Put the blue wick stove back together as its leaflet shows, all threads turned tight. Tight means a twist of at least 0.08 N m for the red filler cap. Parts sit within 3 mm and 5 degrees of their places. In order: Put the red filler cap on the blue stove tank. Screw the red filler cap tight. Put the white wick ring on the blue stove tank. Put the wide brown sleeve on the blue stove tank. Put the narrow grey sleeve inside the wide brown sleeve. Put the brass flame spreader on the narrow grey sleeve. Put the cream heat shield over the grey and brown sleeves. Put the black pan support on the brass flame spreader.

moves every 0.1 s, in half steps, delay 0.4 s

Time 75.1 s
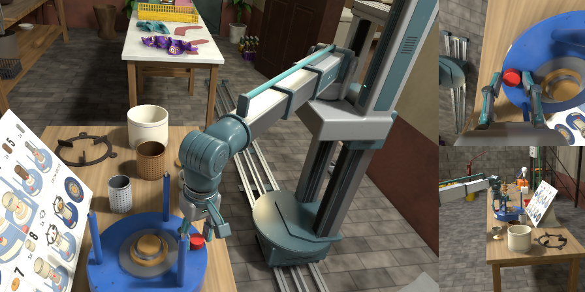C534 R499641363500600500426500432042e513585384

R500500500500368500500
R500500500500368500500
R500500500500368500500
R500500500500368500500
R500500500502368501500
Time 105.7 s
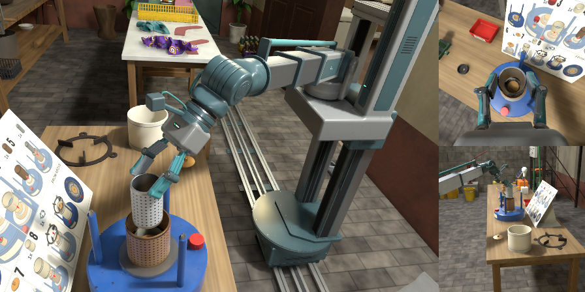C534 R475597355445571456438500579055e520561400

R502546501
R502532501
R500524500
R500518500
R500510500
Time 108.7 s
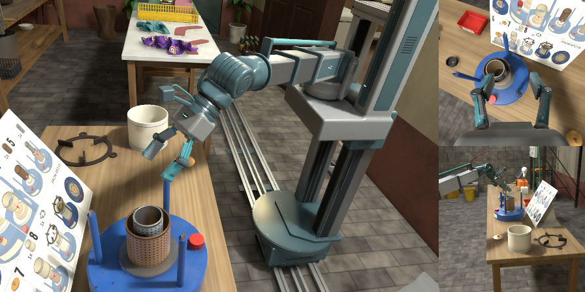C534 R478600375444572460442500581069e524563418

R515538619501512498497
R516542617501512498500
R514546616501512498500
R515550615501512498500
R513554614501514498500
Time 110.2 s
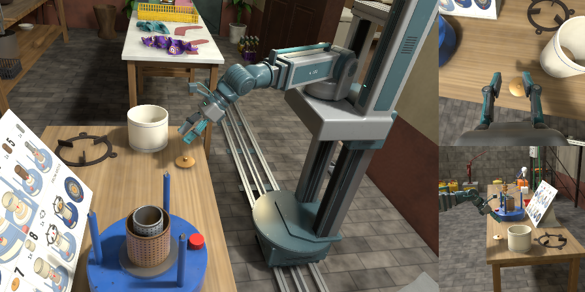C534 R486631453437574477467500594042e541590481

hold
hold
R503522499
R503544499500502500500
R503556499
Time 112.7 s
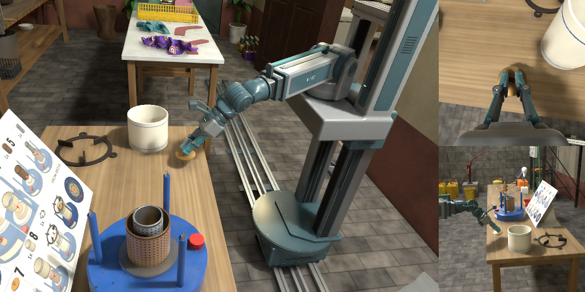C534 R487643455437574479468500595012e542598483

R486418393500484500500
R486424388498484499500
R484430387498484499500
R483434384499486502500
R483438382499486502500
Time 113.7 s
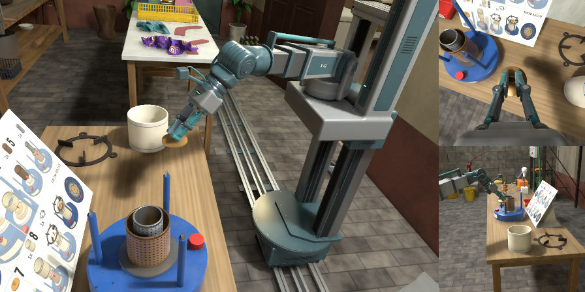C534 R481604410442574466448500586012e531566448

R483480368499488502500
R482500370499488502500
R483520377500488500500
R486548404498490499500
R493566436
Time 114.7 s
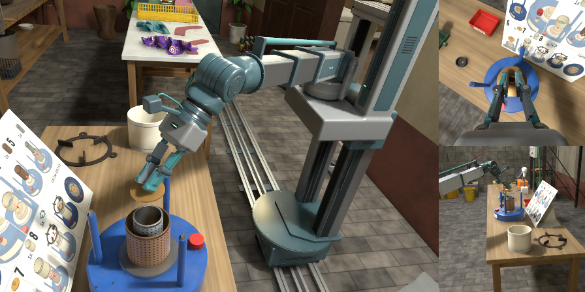C534 R475600357450575456434500575012e518562402

R500500500
hold
R500502500
R502514501
R502526501
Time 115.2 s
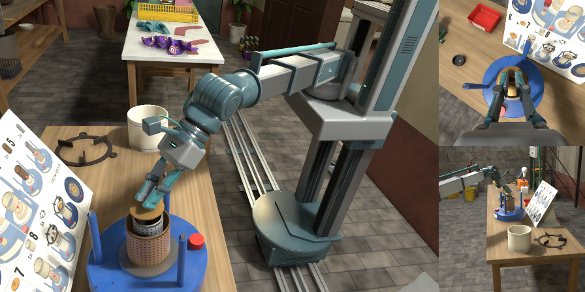C534 R475607355451574455433500574012e518568402

R502530501
R500524500
hold
R500504500
hold
hold
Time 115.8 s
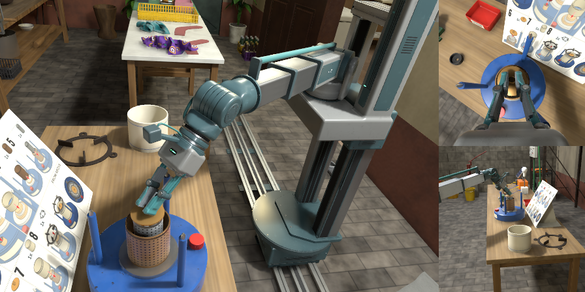C534 R475611356451574455433500574012e518571402

R500502500500500500515
hold
hold
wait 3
R500502500
hold
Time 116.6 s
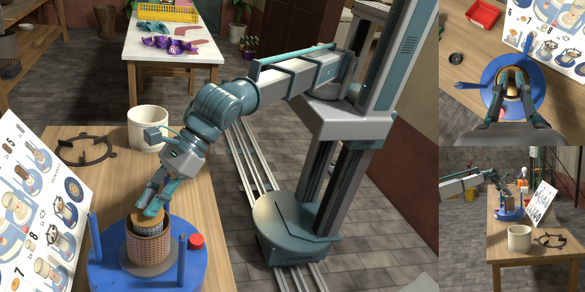C534 R475612356450574455433500574018e518572402

hold
R500484500
R500464504
R497444526500502500500
R491438555500506500500
R485448591500508500500
R481462614500510500500
R479478629500512500500
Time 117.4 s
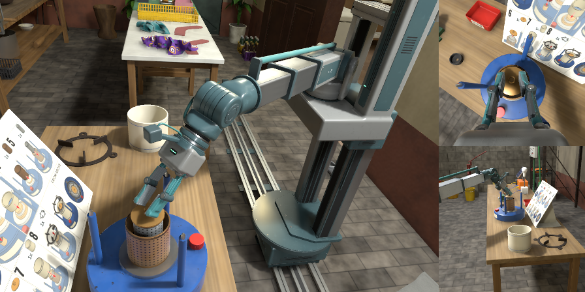C534 R475609356450574455433500574027e518570402

R480484631500512500500
R479492633500514500500
R477496632502514501500
R477500632502514501500
R480500631500514500500
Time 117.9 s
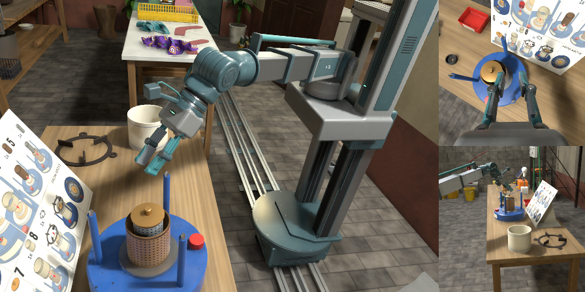C534 R472599376448574458437500578027e517561419

R479502633500516500500
R479504633500518500500
R479508633502518501500
R480510631502518501500
R480512631500518500500
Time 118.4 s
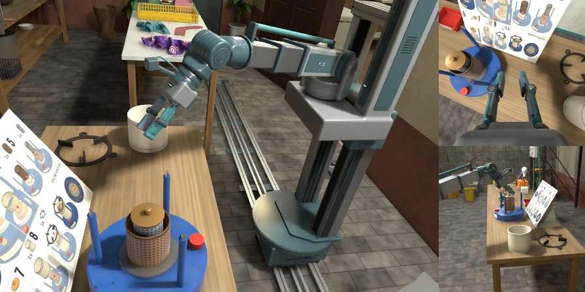C534 R466598406444574464446500584027e516561444

R480514631500518500500
R480516631501518498500
R480516631503518499500
R480518631502520501500
R480520631502520501500
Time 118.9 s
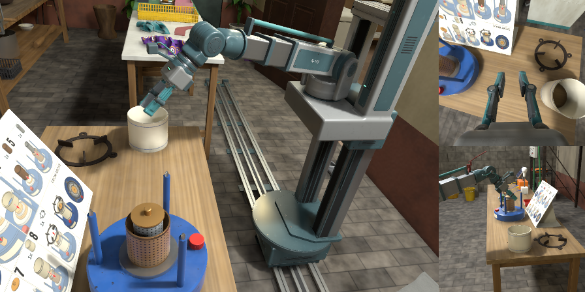C534 R461599436439574471458500591027e515563467

R480524631500520500500
R478528630500520500500
R479534629500520500500
R480540622502520501500
R484550604502518501500
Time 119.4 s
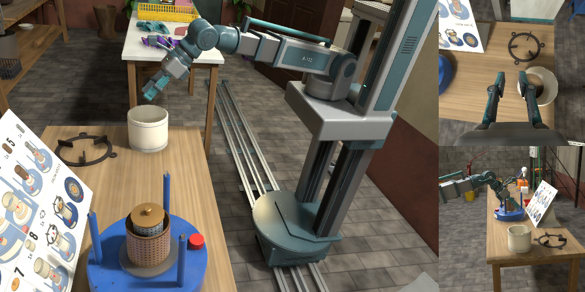C534 R456603466436574481471500596027e514566488

R488556581502514501500
R493554549
R497546521500504500500
R501530505
R500512500
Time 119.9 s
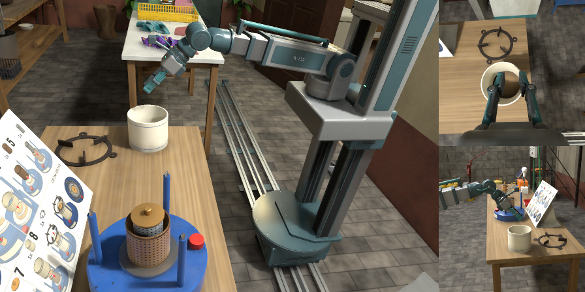C534 R451612494434574490486500599027e512573507

hold
R500500500
hold
R500504500
R500518500501500498500
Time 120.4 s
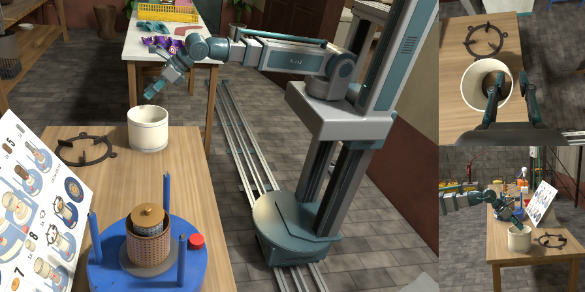C534 R450621500433574493489500599027e512581511

R498534499
R498544499
R500546500
R502540501
R502528501500500500472
R500518500
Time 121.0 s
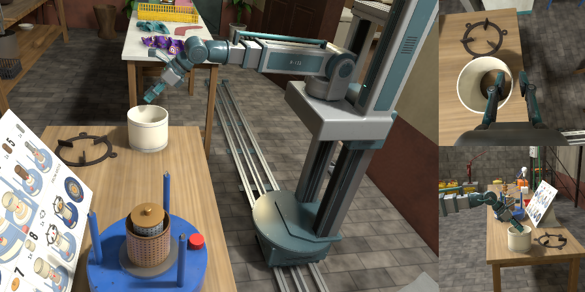C534 R450624500434575493489500599027e511583511

hold
R500504500
hold
hold
hold
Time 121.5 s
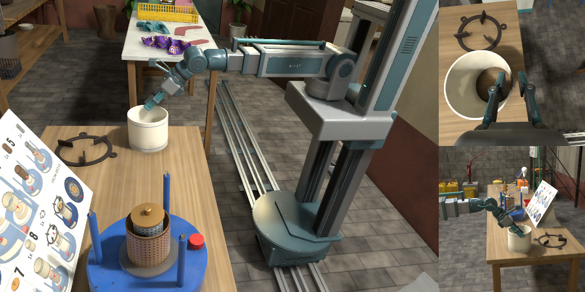C534 R450632500434574493489500599020e511589511

hold
R500482500
R500462496
R501436478500498500500
R504418456499494502500
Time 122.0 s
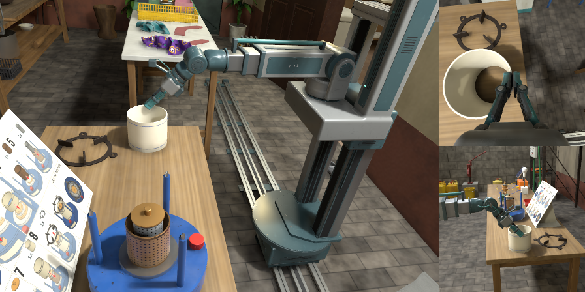C534 R450632500433574493489499599004e511590511

R507412428499492502500
R511414409497488501500
R511420396498486499500
R510424390498484499500
R510428386500484500500
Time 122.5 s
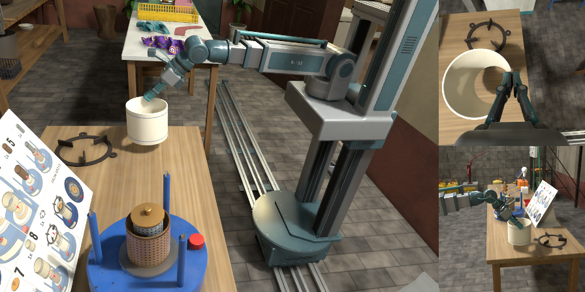C534 R450620495434575492487499599004e511582509

R511432384499484502500
R512434382499486502500
R512436382497486501500
R513438381497486501500
R513442381498484499500
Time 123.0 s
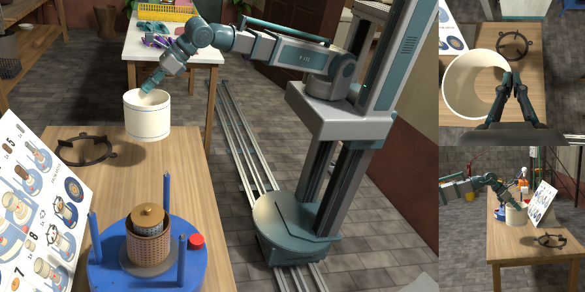C534 R453602471435575485476499597004e512566493

R512444378498484499500
R512446378498486499500
R513446376497486501500
R513448376497486501500
R512452375500486500500
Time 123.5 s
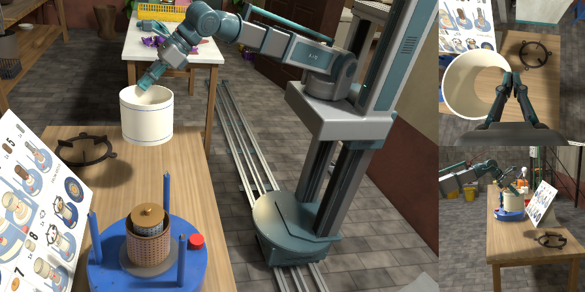C534 R457588444437575478466499594004e512554473

R513456374500488500500
R514458372498488499500
R514462372498488499500
R514468372498488499500
R515478370497488501500
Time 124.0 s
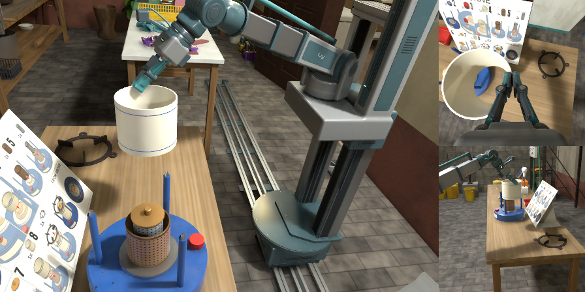C534 R460577416440575471456499590004e512544451

R515492370497488501500
R514508375498490499500
R509534399500492500500
R509556429
R505560464
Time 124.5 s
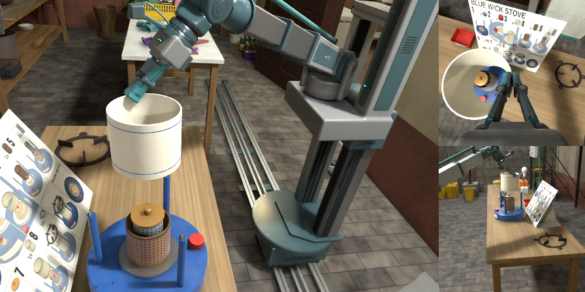C534 R464570387443575466448499585004e512536426

R504548486
R501528498
hold
R499502502498500499500
hold
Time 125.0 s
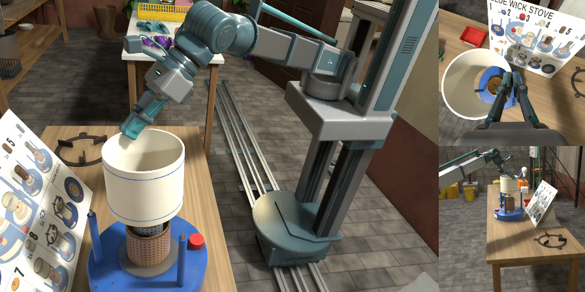C534 R466579368444574463444499583004e512543409

hold
R503526502502500501500
R506554501505500503500
R504588500505500503500
R503604499
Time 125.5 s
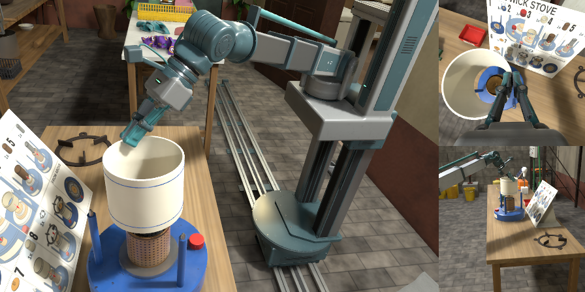C534 R466582369444575463444499583004e512546409

R502606501
R502598501
R502580501
R502564501
R502546501
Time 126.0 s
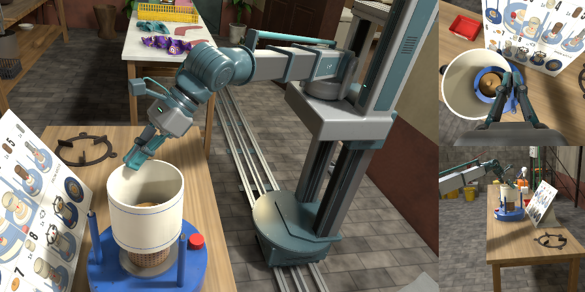C534 R466598369443574465444496583004e514558408

R500532500
R500522500
R500516500
R502510501
hold
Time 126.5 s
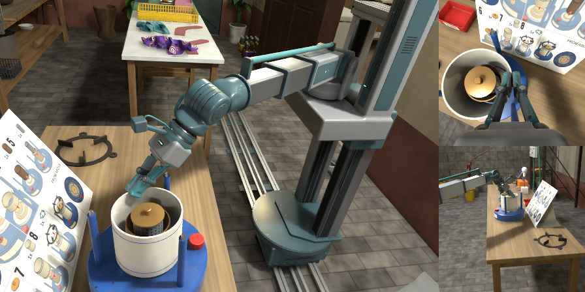C534 R466614369443575465444496583004e514574408

hold
hold
R500502500501500498511
hold
hold
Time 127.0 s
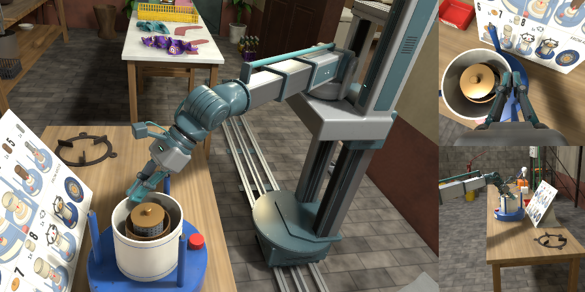C534 R467617369443574465444496583004e514577408

hold
hold
hold
R500484500
R499466502
R488446516500504500500
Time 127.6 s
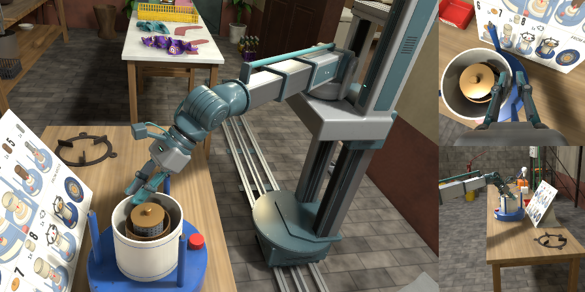C534 R467617369443575465444496583017e514577408

R474440533499508502500
R451450562499514502500
R435470585499518502500
R425490598497522501500
R422502600497524501507
R423510601499524502500
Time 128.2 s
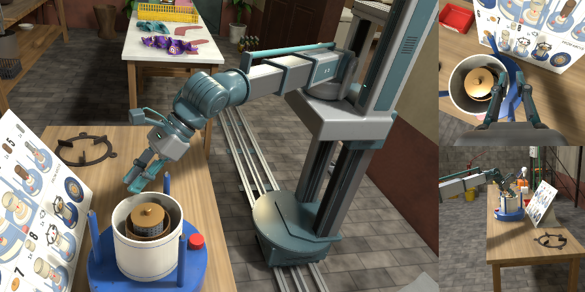C534 R465609371443575466446496584017e513570410

R423514601499522502500
R423518601499522502500
R423520601499524502500
R423524601499524502500
R424526600499524502500
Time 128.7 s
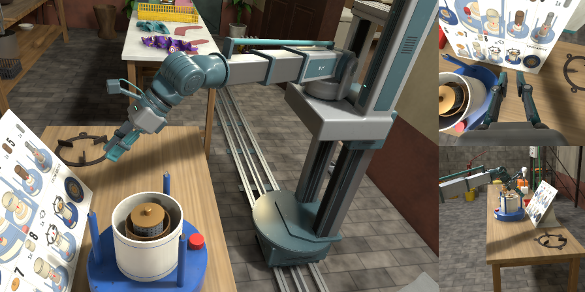C534 R448606392437574475460497592020e501568424

R424528600499522502500
R424530600499522502500
R424532600499522502500
R425534598499522502500
R428536597499522502500
